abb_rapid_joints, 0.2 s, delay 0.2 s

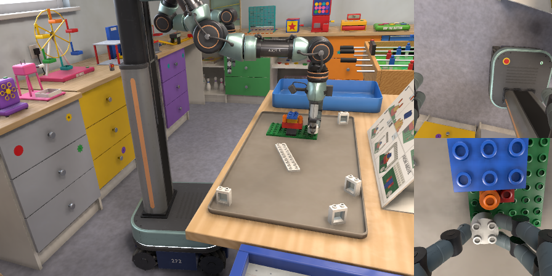R joints 25 10 62 9 -87 -81, 542 -326 805, 0 0 -100, 23 97 0, 22, tips 0 -20 145, 12 20 146, -12 19 146. L joints -33 19 132 16 -96 102, 242 280 863, 0 0 -100, 0 -100 0, 126, tips 0 75 145, 12 -74 147, -12 -74 147. Torso joints 811. Base. Camera 360 -1315 1222, -14 90 -42, 99 13 -6
T_ROB_R: MoveAbsJ [24.6,10.3,62.2,9.4,-87.2,-81.5], vmax, fine, tool0;
T_ROB_R: g_MoveTo 22.1;
T_ROB_R: Set_thumb [0.0,-20.1,144.7];
T_ROB_R: Set_index [11.5,19.6,146.1];
T_ROB_R: Set_middle [-11.5,18.6,146.4];
T_ROB_L: MoveAbsJ [-33.2,18.7,131.5,15.7,-96.4,102.4], vmax, fine, tool0;
T_ROB_L: g_MoveTo 126.1;
T_ROB_L: Set_thumb [0.0,75.1,145.4];
T_ROB_L: Set_index [11.5,-74.1,146.5];
T_ROB_L: Set_middle [-11.5,-74.1,146.5];
Set_torso [810.6];
Set_base [0.0,0.0,0.0];

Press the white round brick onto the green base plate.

T_ROB_R: MoveAbsJ [24.5,10.5,62.2,9.6,-87.2,-81.6], vmax, fine, tool0;
T_ROB_R: g_MoveTo 7.1;
T_ROB_R: Set_thumb [0.0,2.8,134.8];
T_ROB_R: Set_index [11.5,1.6,139.1];
T_ROB_R: Set_middle [-11.5,-0.4,139.4];
